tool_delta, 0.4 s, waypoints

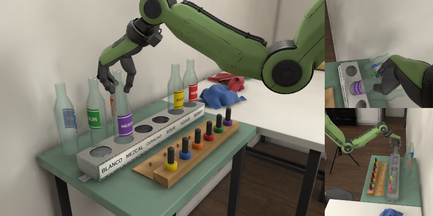R -111 218 660, 1 97 26, -100 0 6, 20, tips 15 30 124, 21 63 125, 4 65 125, -13 60 122. Base. Camera 1237, 0 38 92, 100 1 0

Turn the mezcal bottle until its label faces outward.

R498500494500500500508t500495500i500504500m500504500r500504500 B500500500
